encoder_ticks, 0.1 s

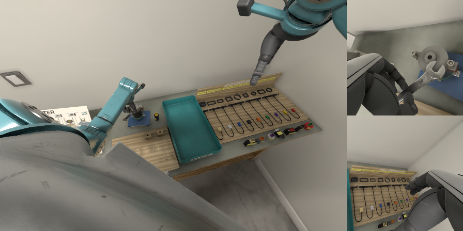R joints 90 5 -63 94 51 -112 73, 458 22 577, 0 0 -100, 100 0 0, 96, tips 15 -12 123, 21 106 124, 4 106 125. L joints 9 28 12 82 4 -99 84, 348 508 165, -1 -30 -95, 21 -93 29, 1, tips 19 -33 107, 19 -56 108, 6 -43 68. Torso joints 592. Base. Camera 75 41 781, 51 33 -79, 55 -84 0
3070,2102,1337,3123,2633,779,2875,96,15,-12,123,21,106,124,4,106,125,2148,2363,2184,2986,2098,918,3000,1,19,-33,107,19,-56,108,6,-43,68,592,0,0,2048

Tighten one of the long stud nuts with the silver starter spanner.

3070,2101,1336,3123,2633,778,2876,96,15,-12,123,21,106,124,4,106,125,2099,2385,2250,3007,2119,910,2999,0,20,-40,103,20,-51,106,6,-45,67,592,0,0,2048
